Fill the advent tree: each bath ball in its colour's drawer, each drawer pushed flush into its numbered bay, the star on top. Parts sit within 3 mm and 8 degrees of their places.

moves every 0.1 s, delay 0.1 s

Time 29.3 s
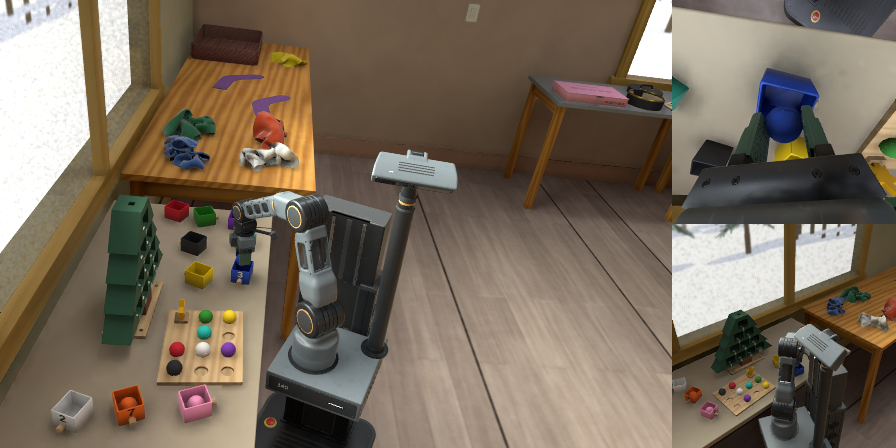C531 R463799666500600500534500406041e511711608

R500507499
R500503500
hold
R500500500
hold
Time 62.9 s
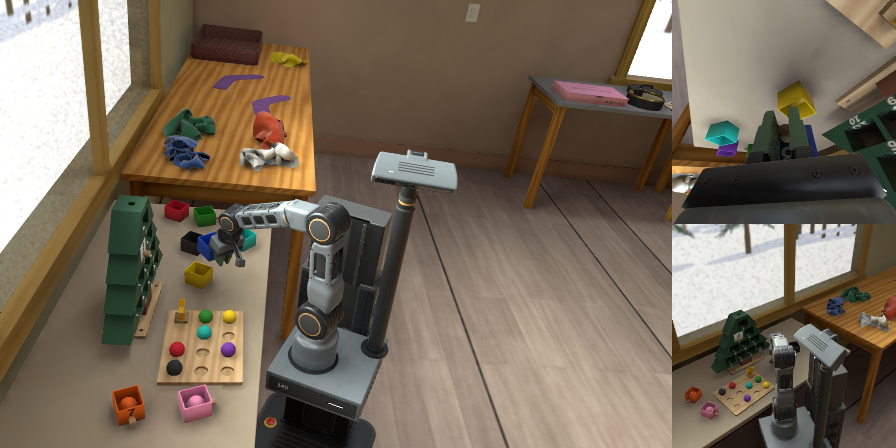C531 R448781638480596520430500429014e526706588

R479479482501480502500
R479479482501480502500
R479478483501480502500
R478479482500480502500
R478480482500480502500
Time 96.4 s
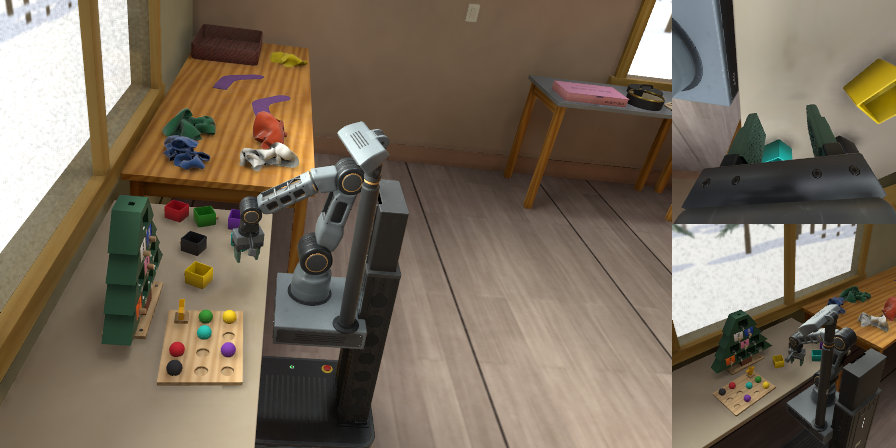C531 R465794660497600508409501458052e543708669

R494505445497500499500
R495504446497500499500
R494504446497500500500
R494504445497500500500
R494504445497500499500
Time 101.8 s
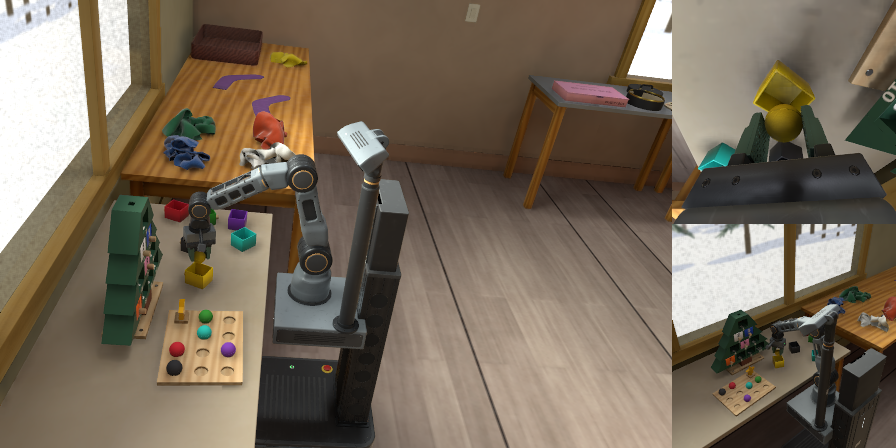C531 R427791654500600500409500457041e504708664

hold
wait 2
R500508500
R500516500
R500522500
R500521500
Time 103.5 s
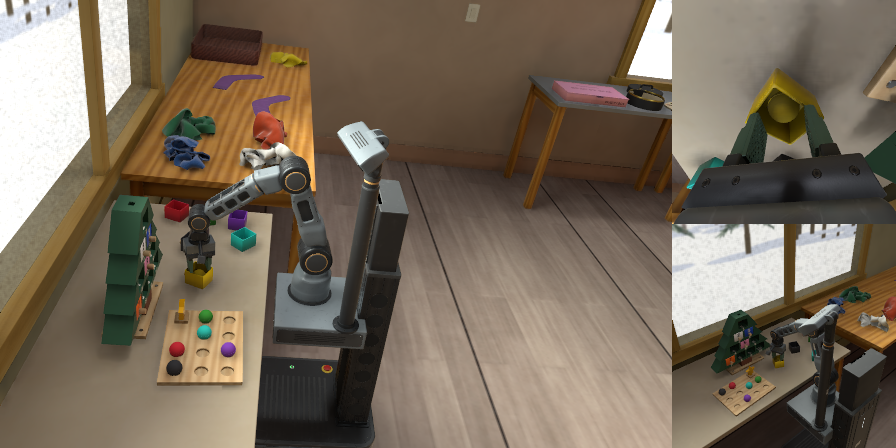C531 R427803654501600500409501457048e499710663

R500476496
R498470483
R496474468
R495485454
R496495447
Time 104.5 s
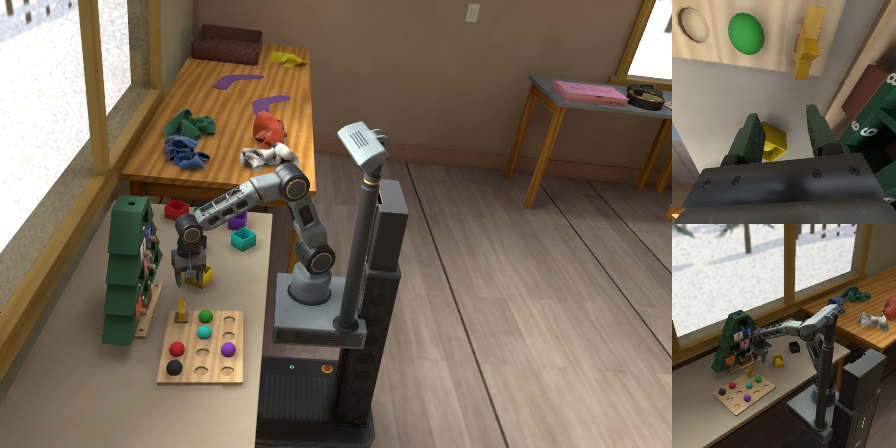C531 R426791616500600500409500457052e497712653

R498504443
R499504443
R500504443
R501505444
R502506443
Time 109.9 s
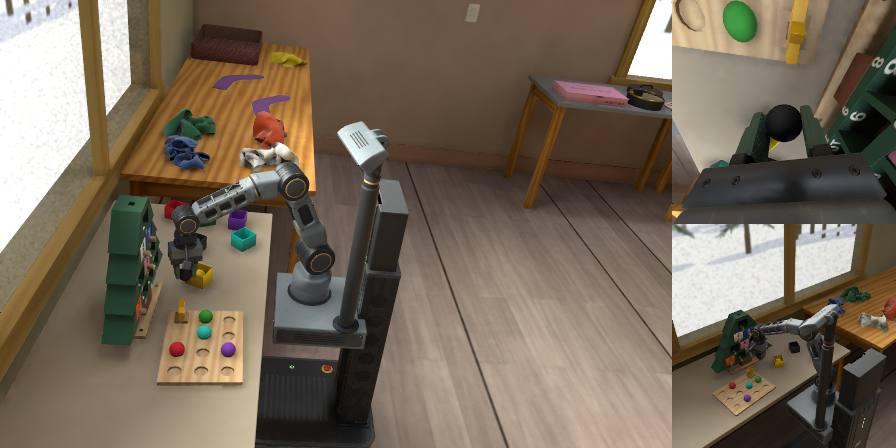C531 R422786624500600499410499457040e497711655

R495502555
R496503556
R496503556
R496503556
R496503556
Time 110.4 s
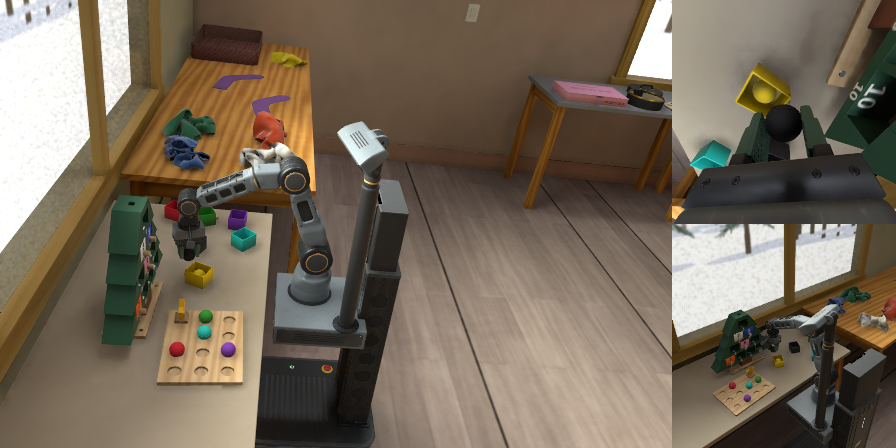C531 R419787653500600499409499458040e498710663

R495504555
R495504555
R495505555501500499500
R496505555
R496505552
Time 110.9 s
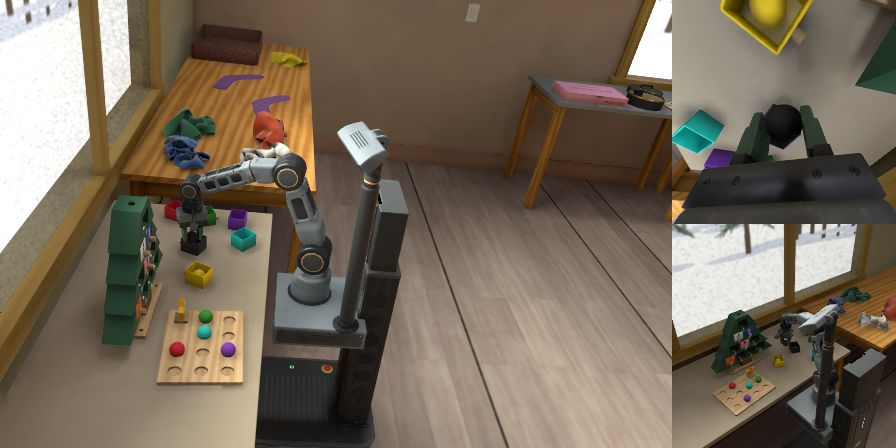C531 R416789682500600499410500457040e494711670

R497503543
R497502530
R498501516
R499501507
hold
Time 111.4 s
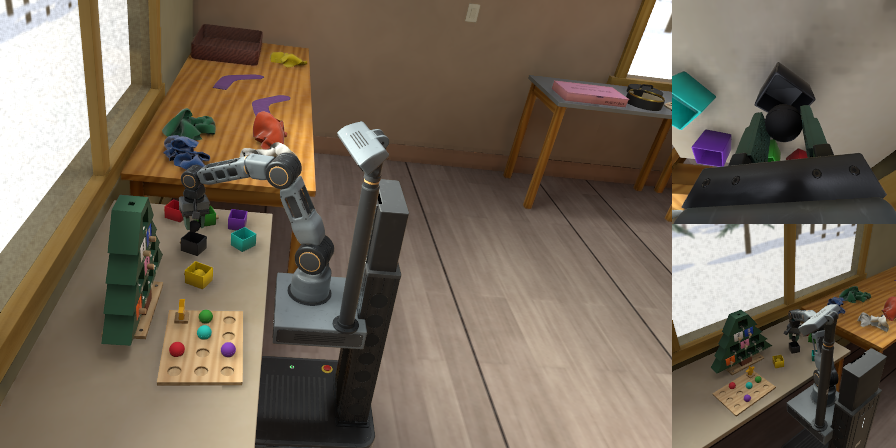C531 R414791701501600500409501458040e490714677

hold
hold
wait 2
R499507500
R499516500500500501500
R500522499
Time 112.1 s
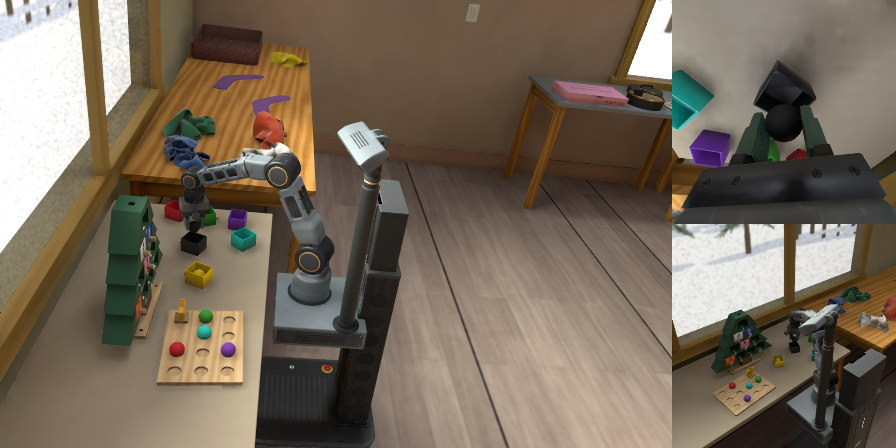C531 R414793701500600500409500457040e489714677

R500521499
R500517500
R500513500500500500508
R500507500
R500503500
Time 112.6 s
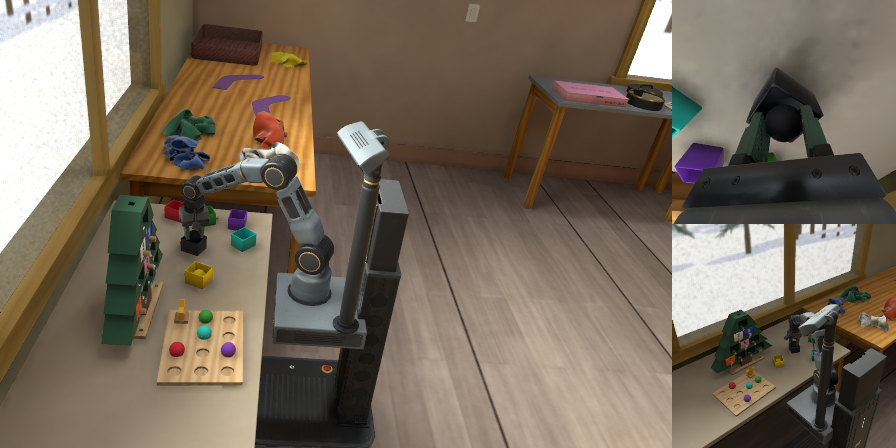C531 R414802701500600500409500458040e486716678

hold
hold
hold
hold
hold
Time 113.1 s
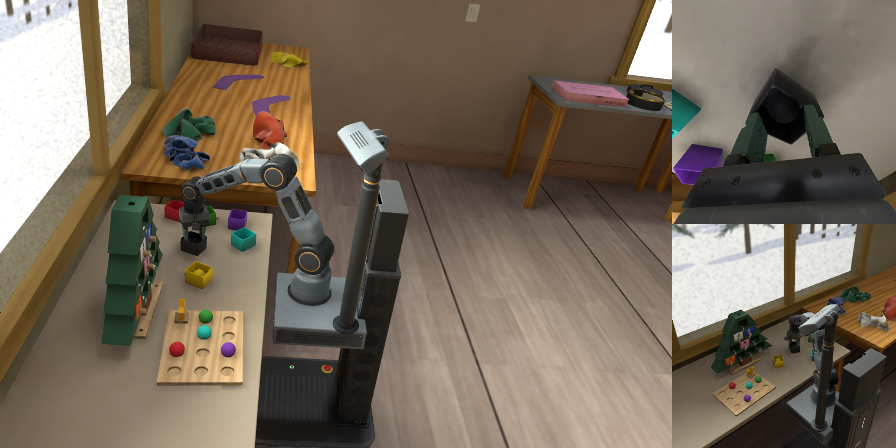C531 R414802701500600500409500457048e486716678

R500488498500500500505
R501478493
R504479479
R508488464
R511495453
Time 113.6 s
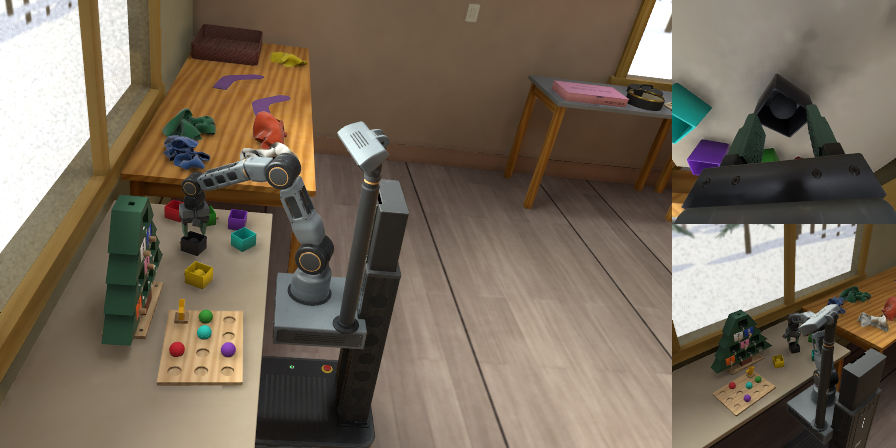C531 R415796696500600500409500457053e489714676

R512499447
R512501445
R512502445
R512501446
R512501445
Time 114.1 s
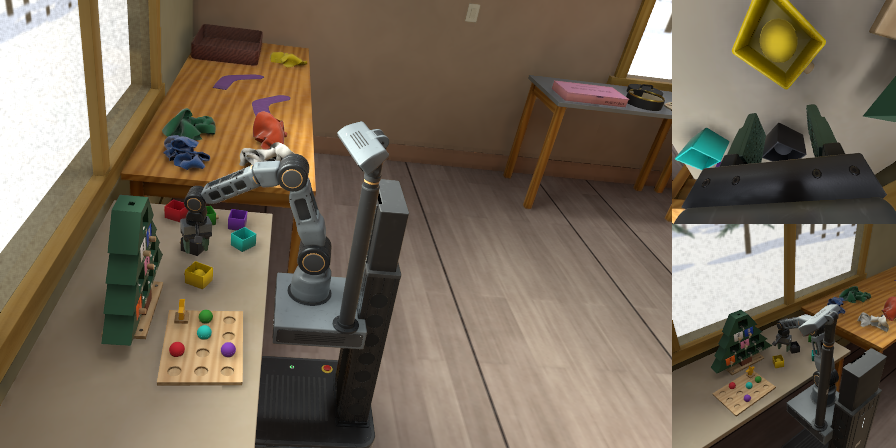C531 R422795668500600501409500458053e498710667

R512502445
R512501446
R512502446
R512501445
R512502445
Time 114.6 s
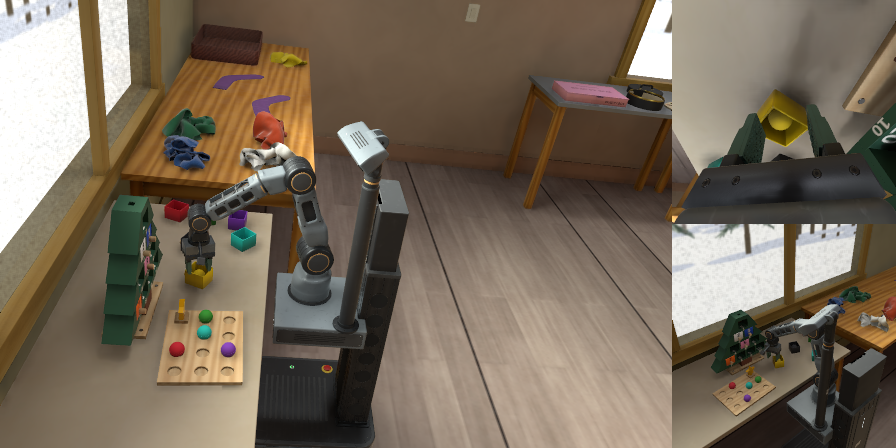C531 R429796640500600501409500458053e502709661

R512501445
R512502445
R512502445
R511502445
R511501445
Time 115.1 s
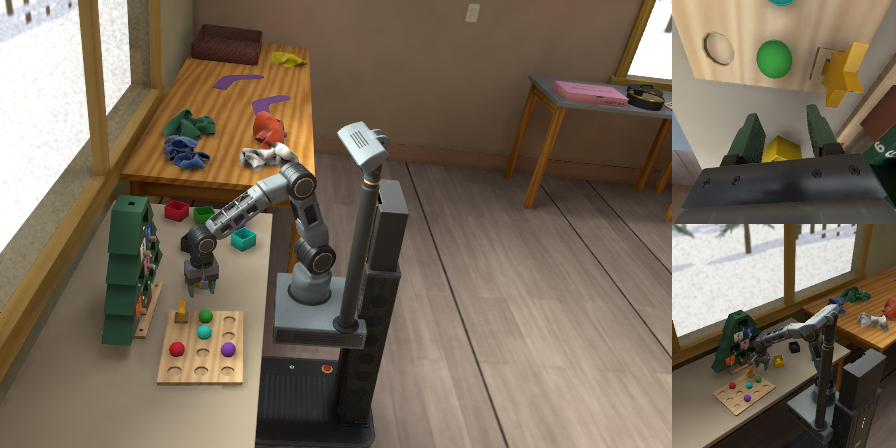C531 R437797612500600501409500458053e501710653

R511501445
R511501448
R509502458
R506501471
R503501484
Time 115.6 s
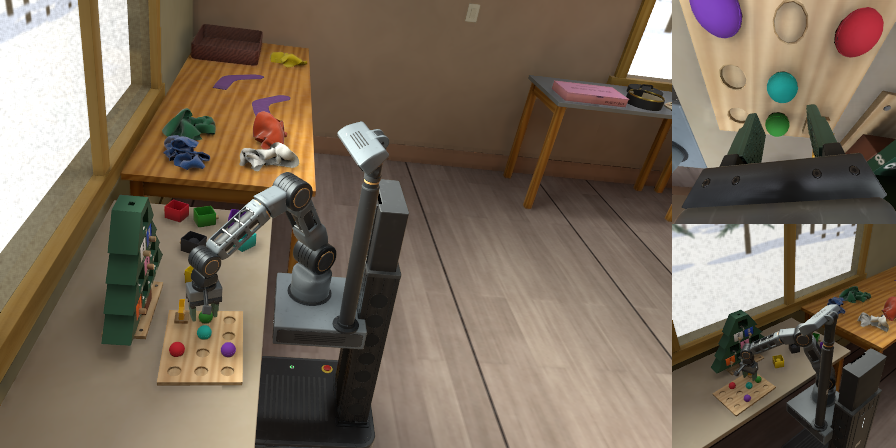C531 R443797587500600501409500457053e499714642

R501500493499500500500
hold
hold
R500500500
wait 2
R501509500
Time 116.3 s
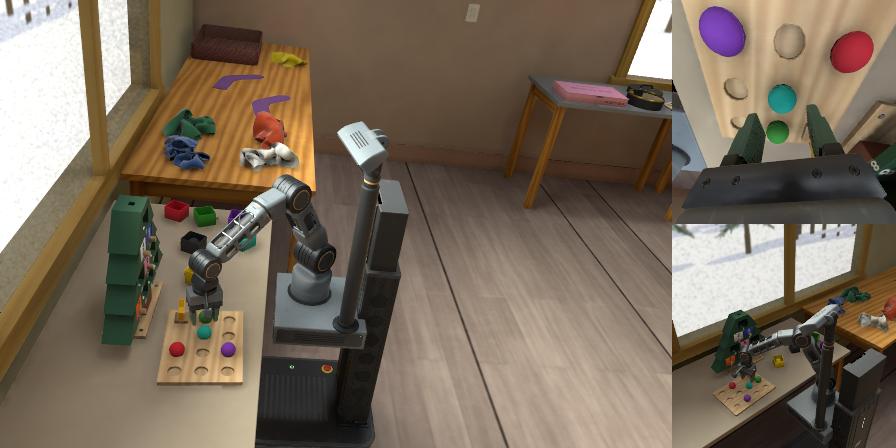C531 R444797584500600500409500458053e498715640

R501518500
R501524500
R501524500500500500497
R501521500500500500496
R501517501
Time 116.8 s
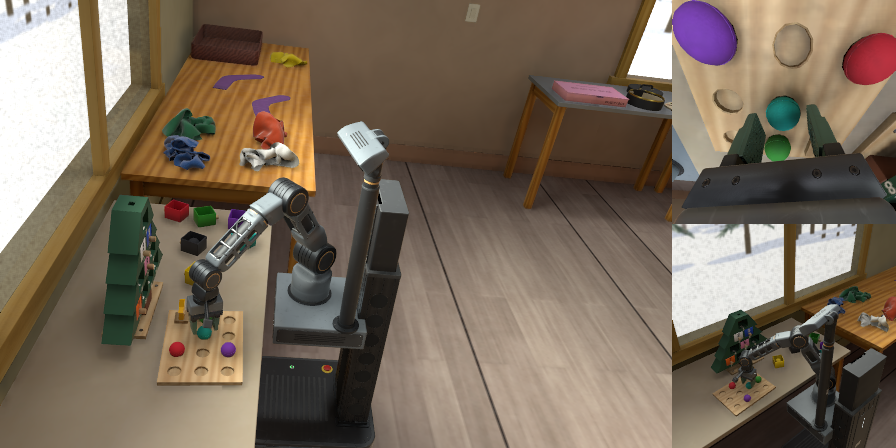C531 R444807584500600500409500458053e496716638

R501509501
R500503500
R500499500500500500497
R500500500
R500500500500500500497
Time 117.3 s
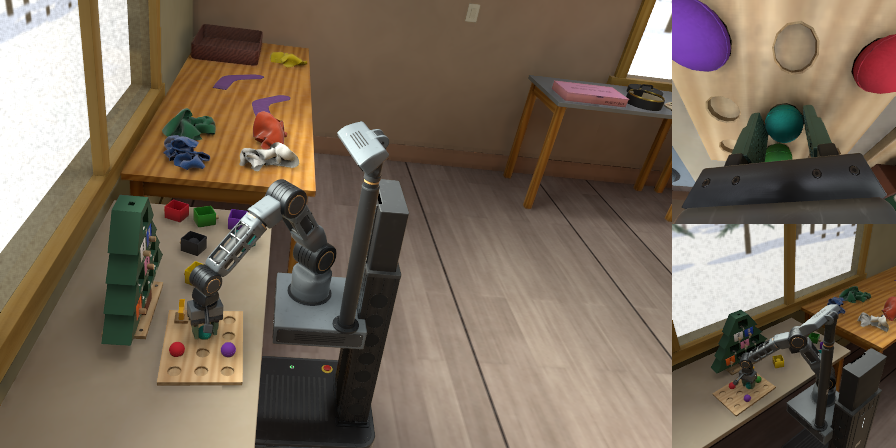C531 R445811584500600500409500458046e495718636

hold
R500499500500500500497
hold
hold
R499488500
R499475501
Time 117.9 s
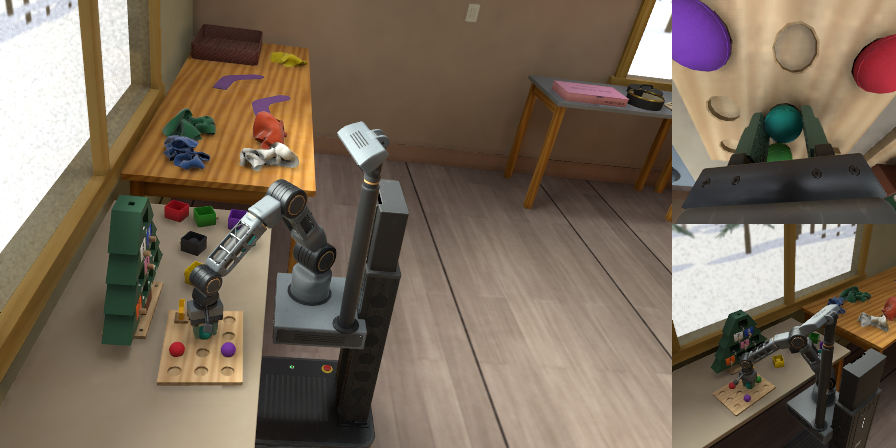C531 R445810584500600500409500458041e495718636

R501461507
R502456515
R504462530
R505474542
R506487551
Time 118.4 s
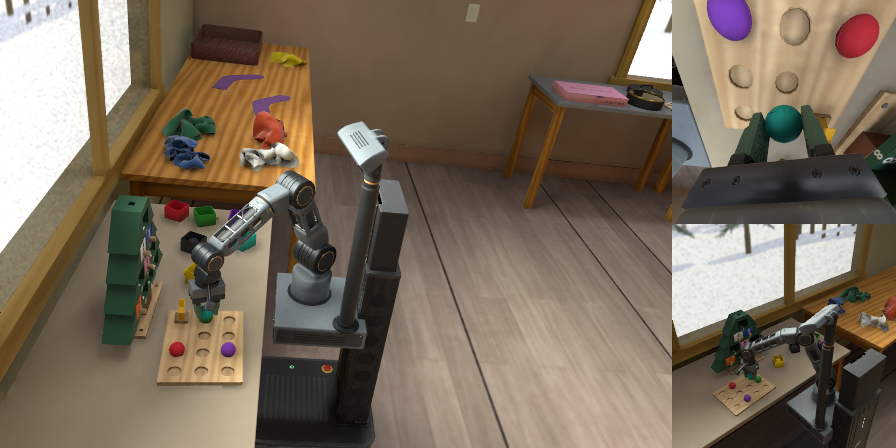C531 R445793591500600500409500457041e502712645

R507495554
R507500554
R507501554
R507501555
R507501556
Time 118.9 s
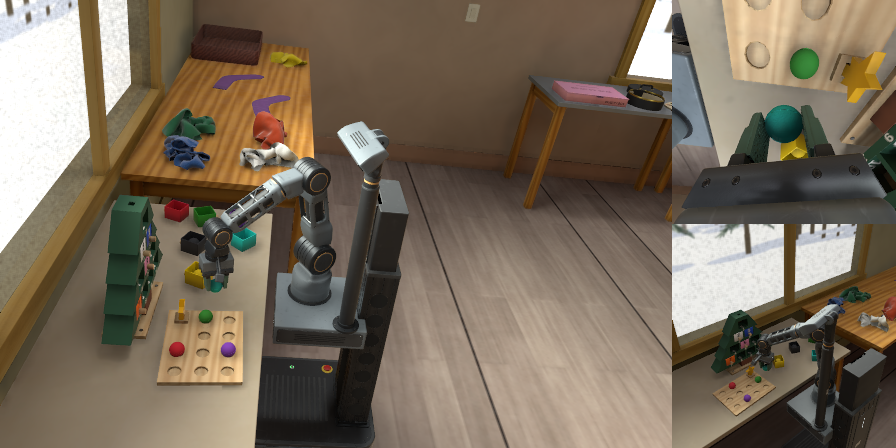C531 R448790618500600500409500458041e513707660

R507501555
R507501554
R507501555
R507501555
R507501555
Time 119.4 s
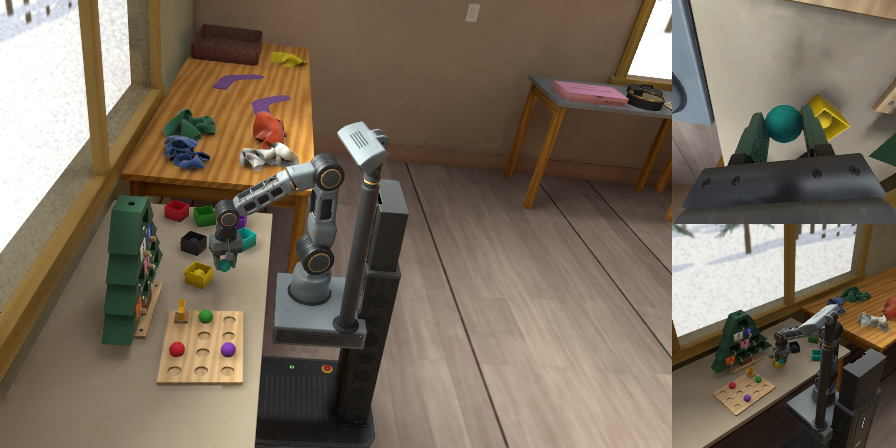C531 R450790646500600499409500458041e525706667

R507501555
R507502556
R507501555
R507501555
R507501555
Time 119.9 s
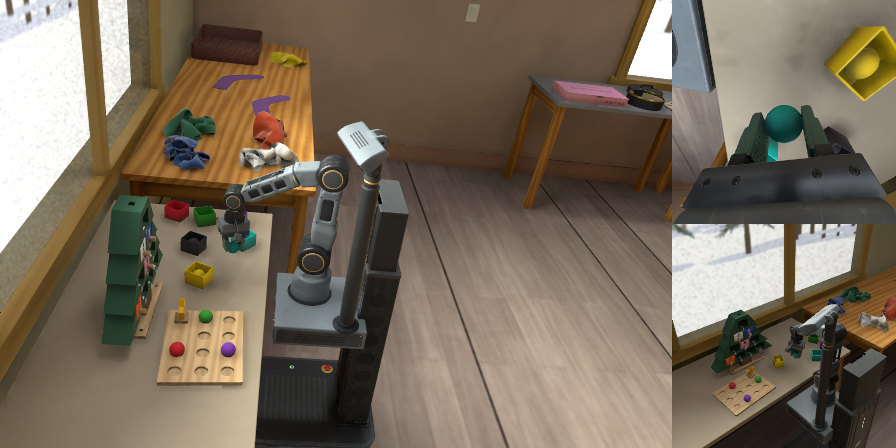C531 R453790674500600499409499458041e530706666

R507502556
R507501556
R507501555
R506501553
R505501542
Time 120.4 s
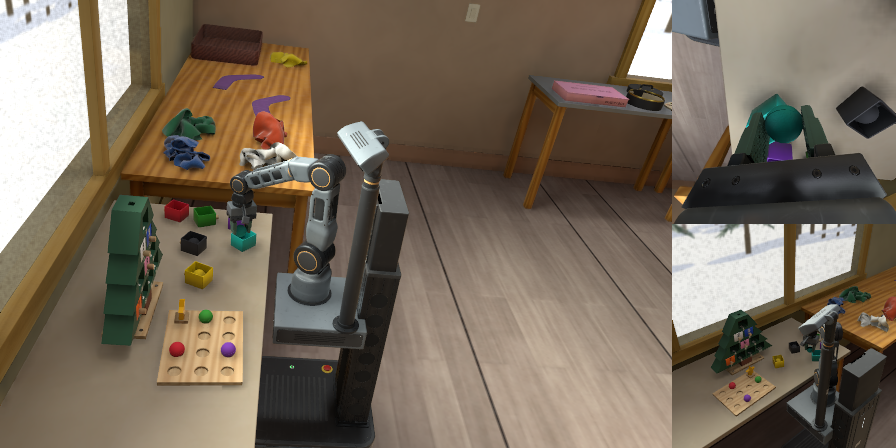C531 R456791703500600499409499458041e523706666

R504501530
R502501517
R500501508
hold
R500500501
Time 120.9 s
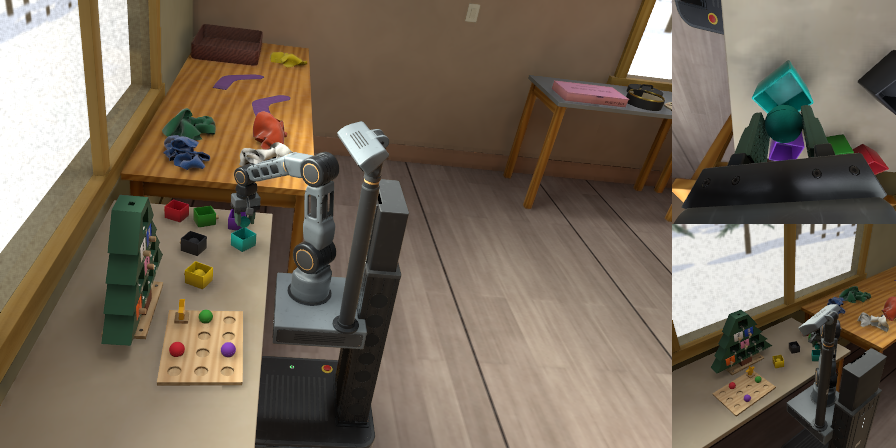C531 R457791716500600500409500458041e518706670

hold
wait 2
R500508500
R501516500
R501522500
R501522500
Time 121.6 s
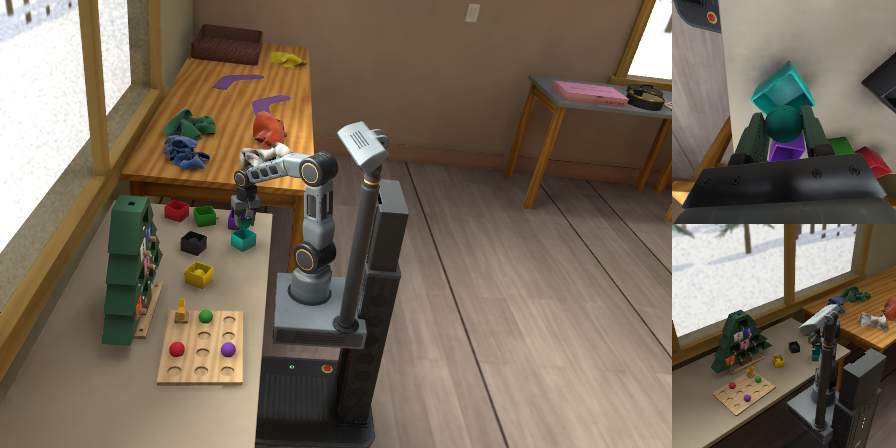C531 R457794717500600500409500458041e517706671

R501518499
R500513500501500500507
R500507500
R500503500
hold
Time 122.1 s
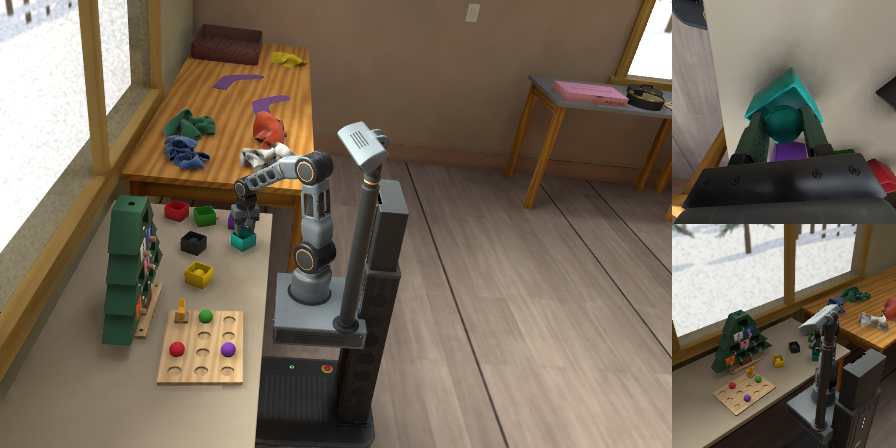C531 R457803717500600501409500458041e514707674

hold
hold
R500488498500500500504
R500477493
R500478478
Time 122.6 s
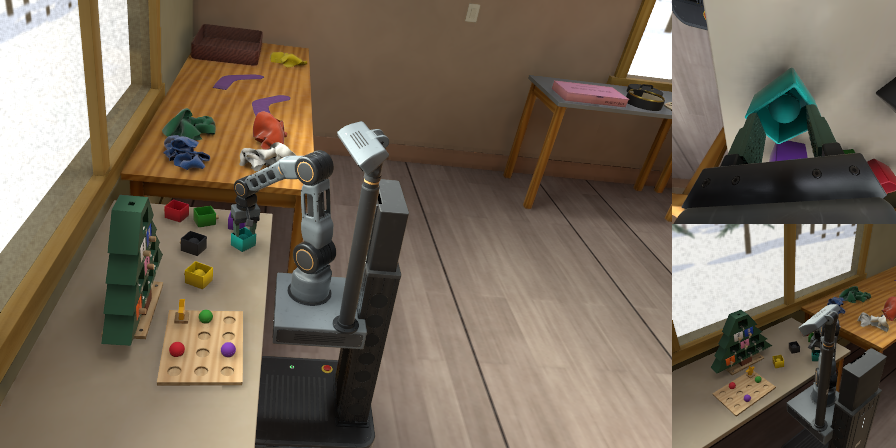C531 R458801716500600501409500458052e515707673

R500487462
R500495450
R501499445
R501501442
R501501442499500500500
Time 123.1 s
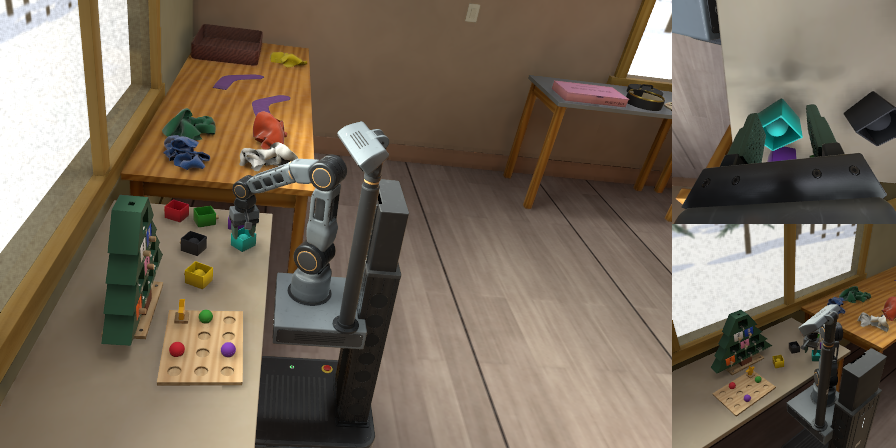C531 R458795697500600501409500458052e526706665

R500501442
R500502442
R501502442
R501501442
R501501442
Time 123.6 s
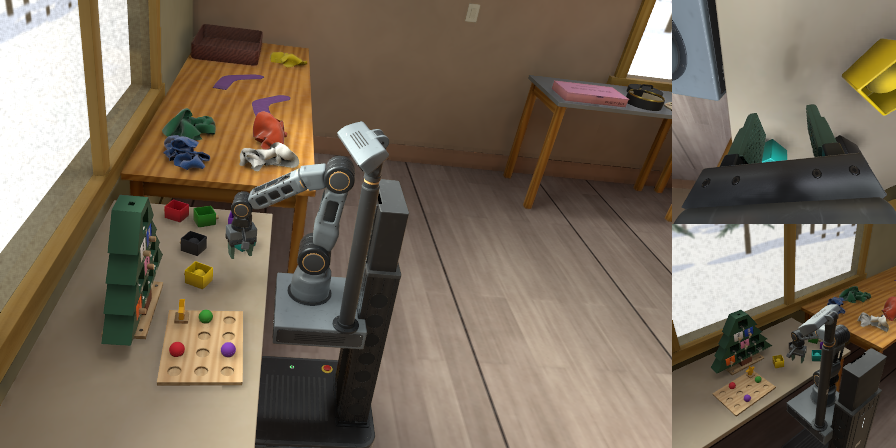C531 R460795667500600501409500458052e535707667

R500502441
R500502442
R500501442
R501501441498500500500
R501502441
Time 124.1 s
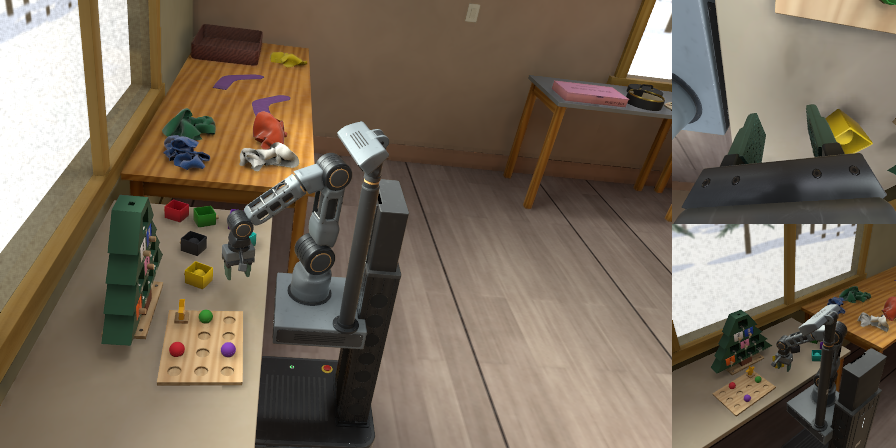C531 R461796637500600501409500458052e528706669

R500502441
R500502441
R500502442
R501501441
R501502441
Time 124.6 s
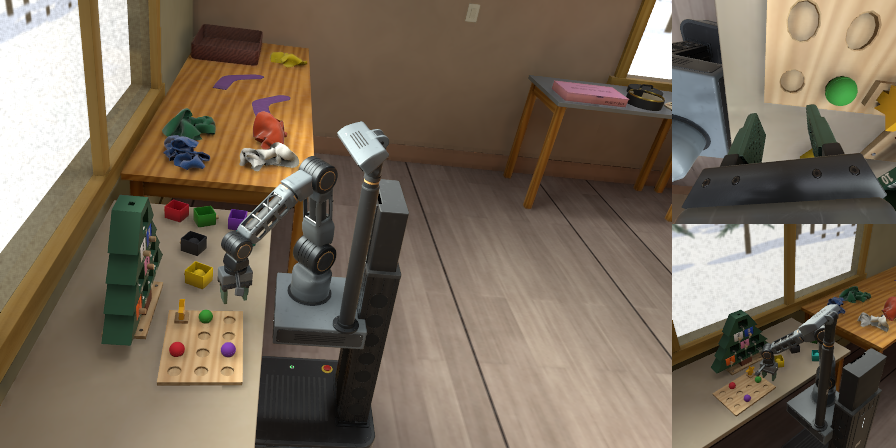C531 R462796608500600500409500458052e516707659

R501502442
R500502442
R500502444
R500502455
R500501467
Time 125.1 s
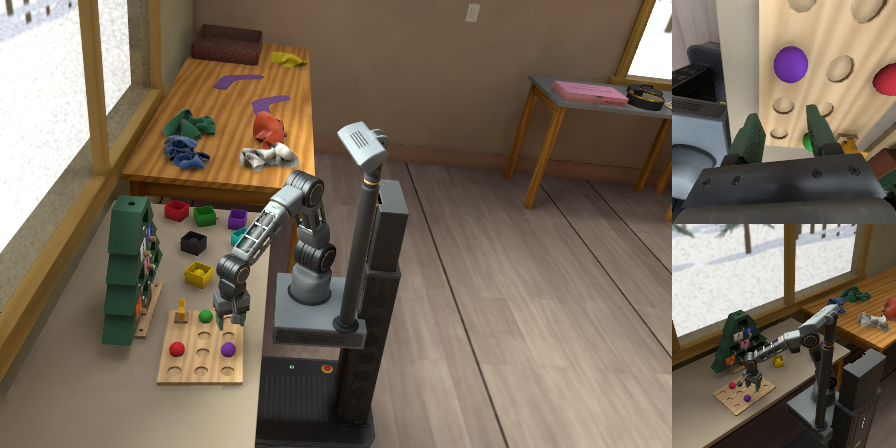C531 R464797578500600500409500458052e507712642

R500501482
R500501492
hold
R499500499
hold
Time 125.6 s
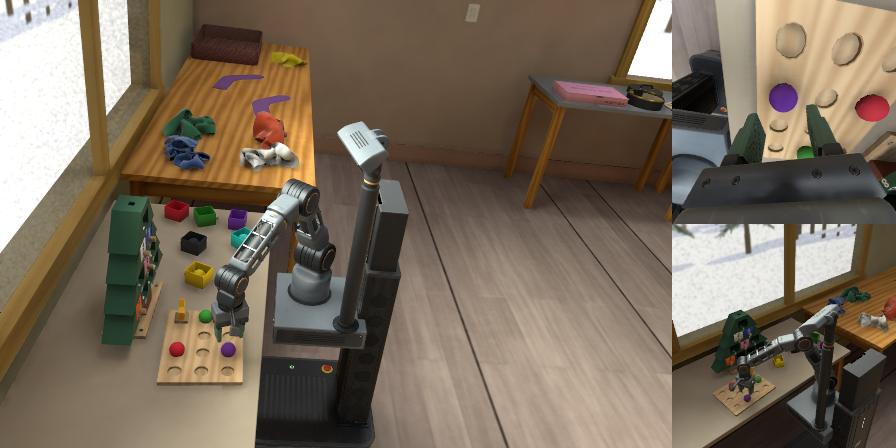C531 R464797569500600500409500458052e505715635

hold
hold
R500509500
R501519500500500499500
R501525500
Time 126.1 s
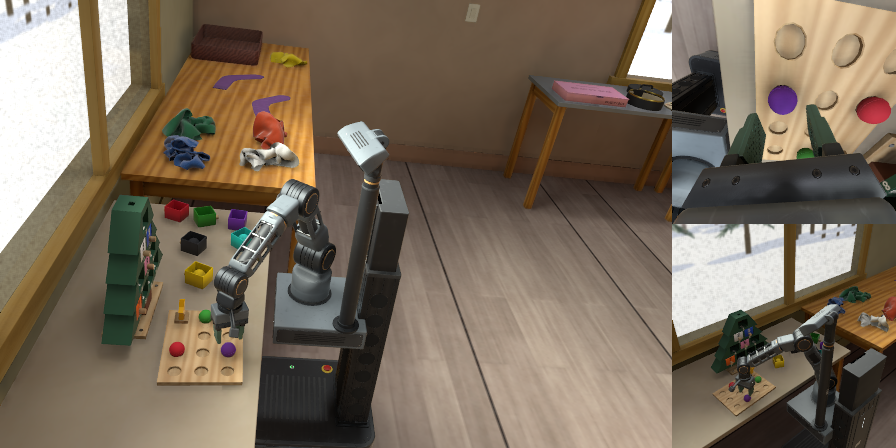C531 R464799569500600500409500458052e505715635

R501525500500500500497
R500522500500500500496
R500516500
R500509500
R500503500500500500497
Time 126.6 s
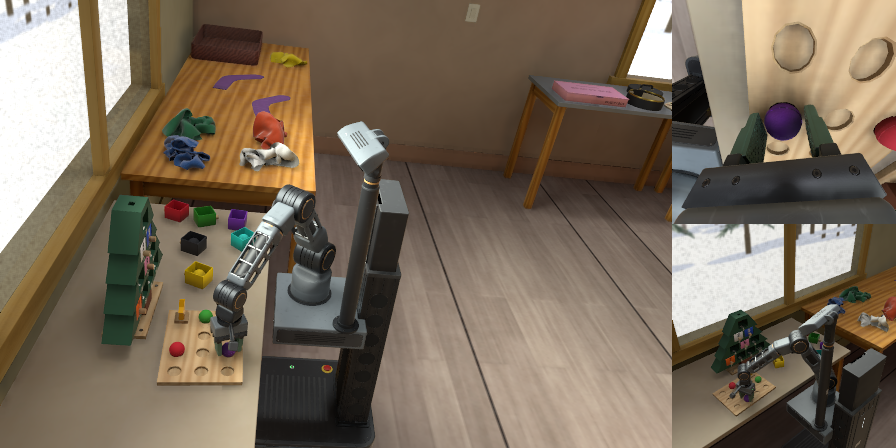C531 R465810568501600500409501458048e502718631

R500500500
R500500500500500500497
hold
R500500500500500500497
hold
hold
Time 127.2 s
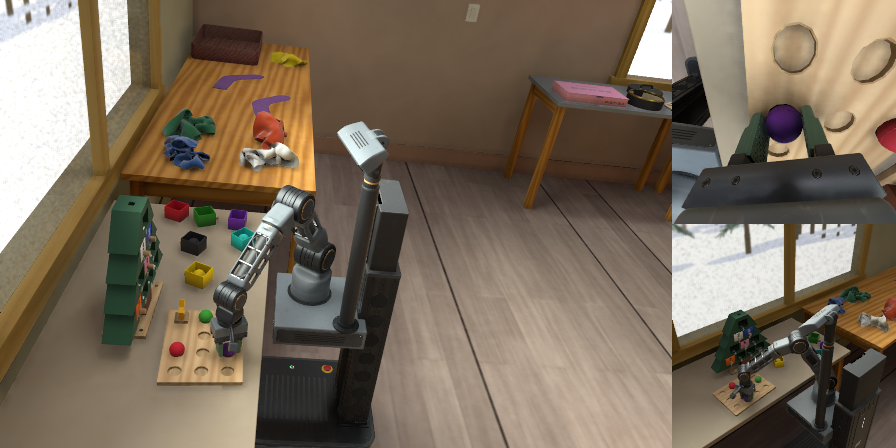C531 R465811568501600500409501458041e502718630

R500487500
R500473501
R500459508
R499456517
R498462531
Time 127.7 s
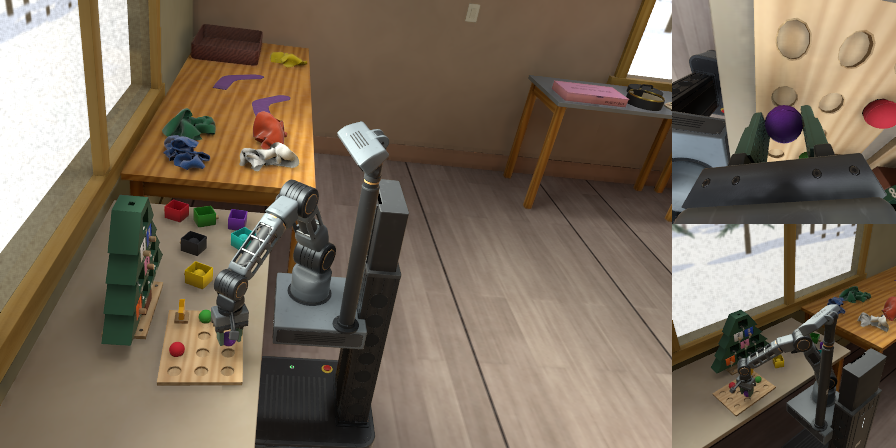C531 R465799570501600500409501458041e504715635

R497475544
R497488552
R497496555
R496500556
R496501556
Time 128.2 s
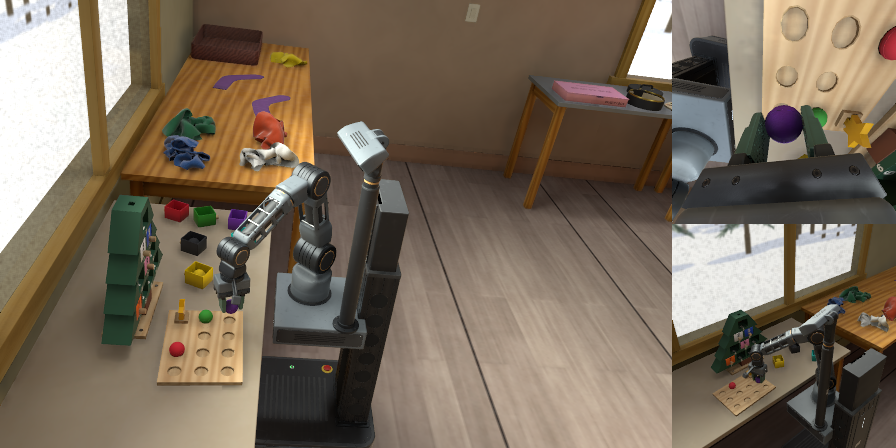C531 R462789594501600499409500458041e512708652

R497501557
R497501557
R496501557
R496501557
R496500556
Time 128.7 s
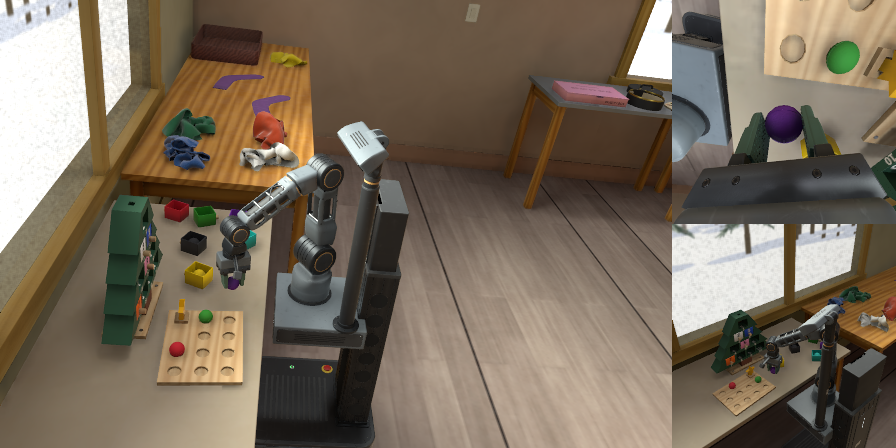C531 R459790623501600499409501458041e522706666

R496500557
R496501557501500501500
R497501557
R497501557
R496501556
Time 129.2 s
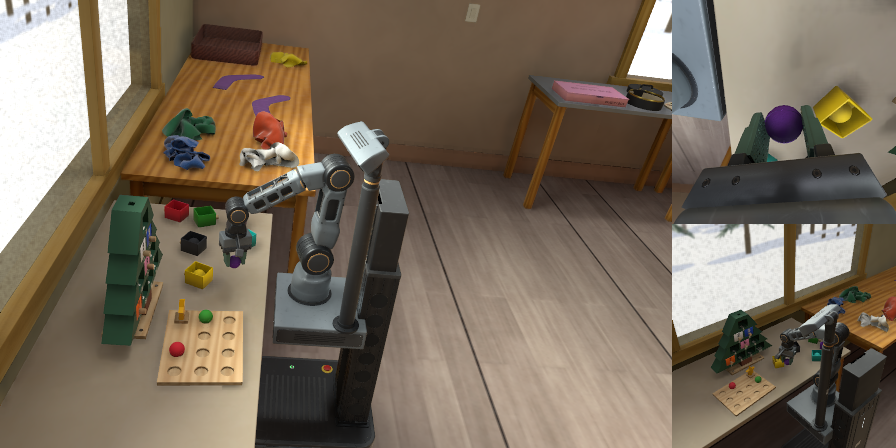C531 R457790652500600499409500458041e532706669

R496501557
R496501557
R496501557
R496501557
R496501557
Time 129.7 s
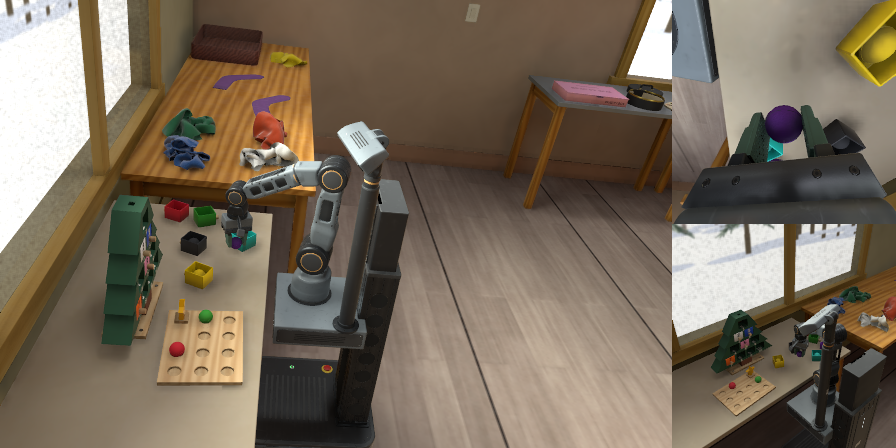C531 R454790681500600499409500458041e530706665

R496501558
R496501558
R496501557
R496502557
R496502557
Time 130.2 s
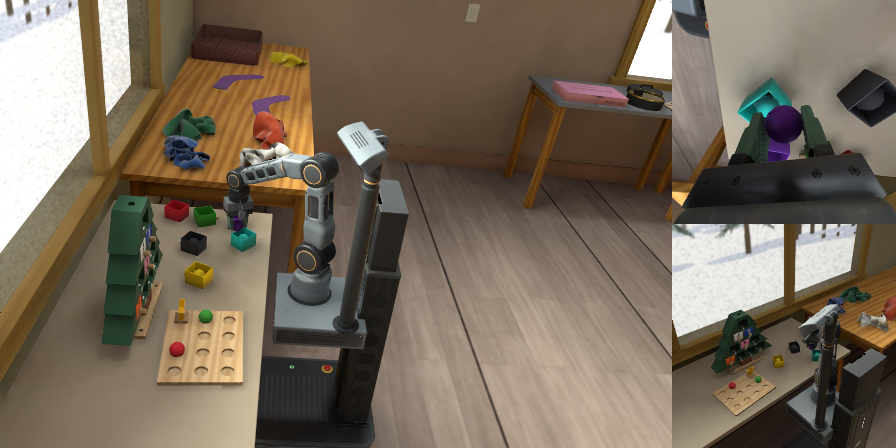C531 R451790710500600499409500458041e518706669

R496501558
R496501557
R496502557
R496502554
R497502544
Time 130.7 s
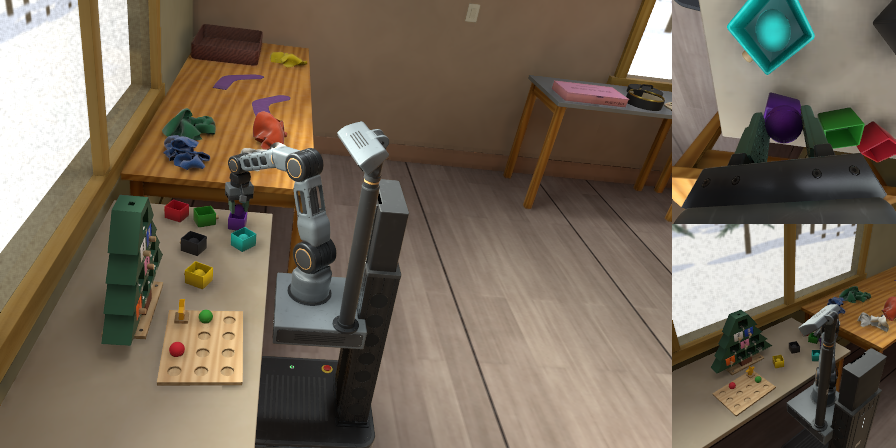C531 R449791739500600499409500458041e506710683

R498501531
R498501517
R499501508
hold
hold
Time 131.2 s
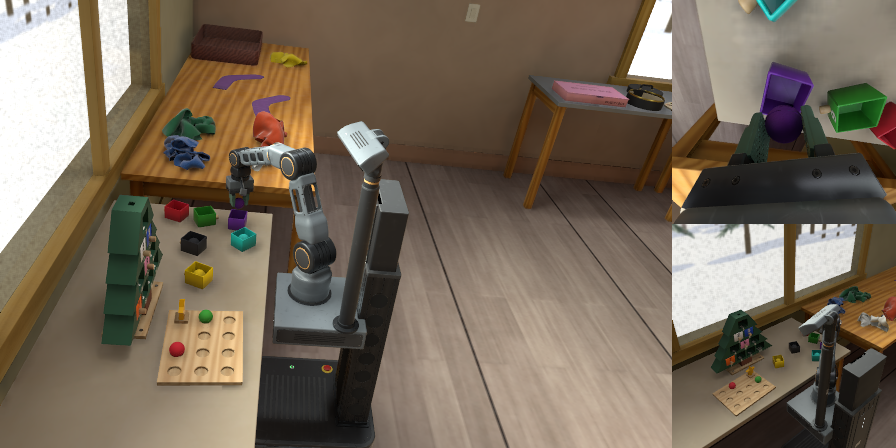C531 R447791750500600500409500458041e501713691

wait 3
R500508500
R500516500
R499522499
R499521499
R500518499
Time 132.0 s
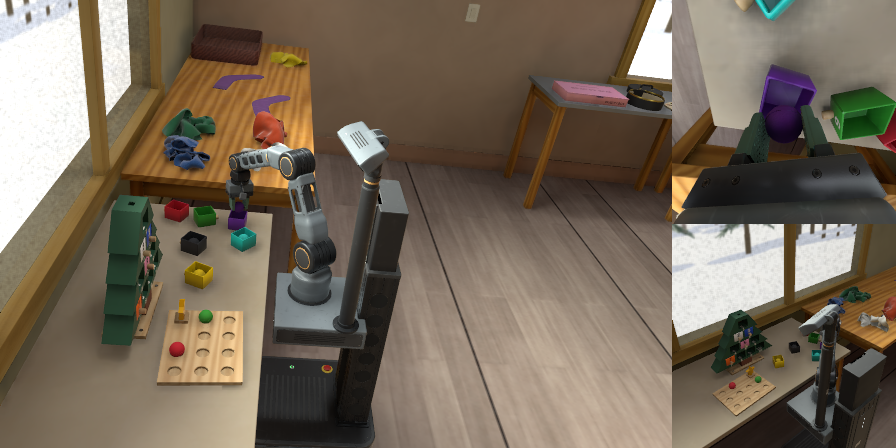C531 R447796750500600500409500458041e499714693

R500514500499500500507
R500507500
hold
hold
R500500500
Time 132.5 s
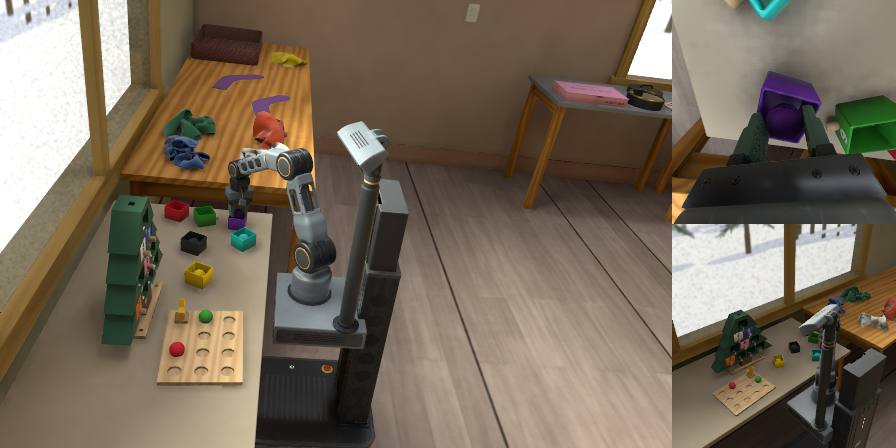C531 R447802750500600499409500458048e498716694

hold
hold
R500488498500500500505
R500478493
R498478477
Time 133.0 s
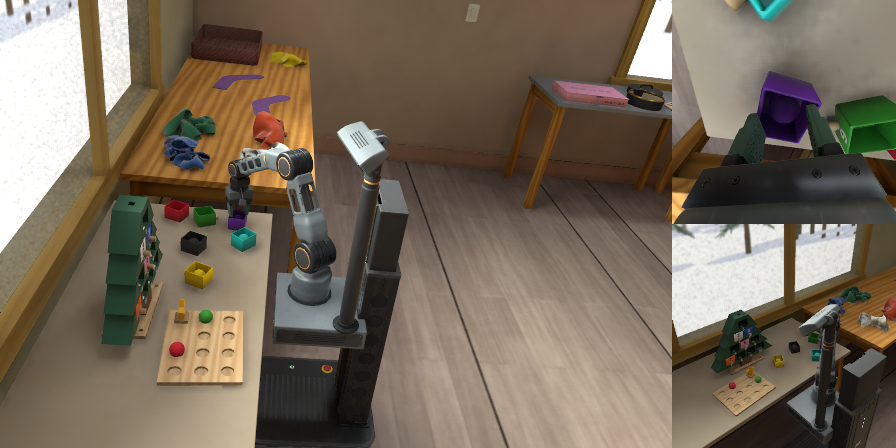C531 R447801750500600499409500458053e498715694

R497488461
R496495449
R496499445
R496501443500500500500
R496502443
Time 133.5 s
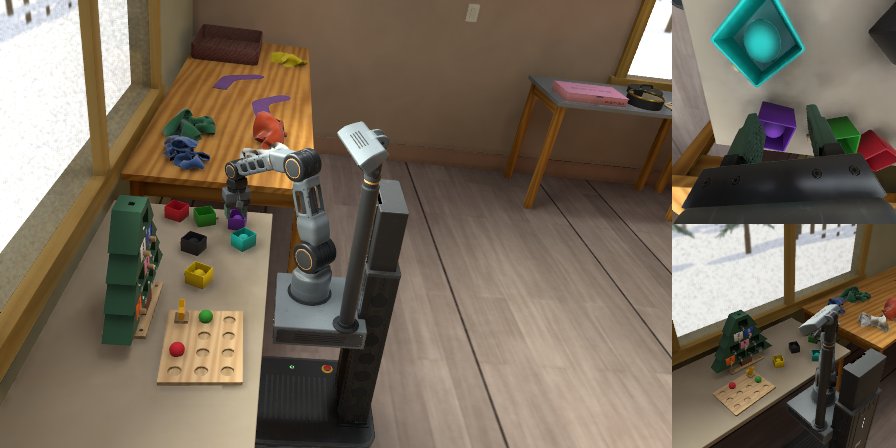C531 R446795730500600499409500457053e505709681

R496501443
R496501443
R496501442
R496502442
R496502442
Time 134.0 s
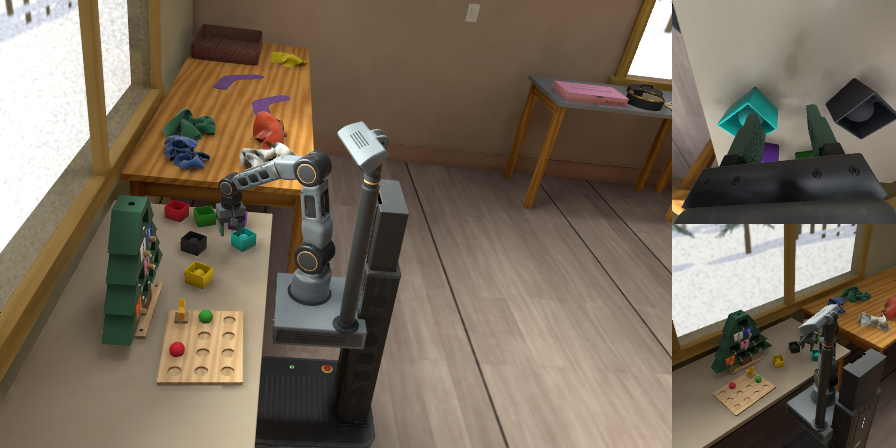C531 R445796700500600500409500458053e514706670

R496501442
R495501442
R495501442
R495502442
R496502442500500500500
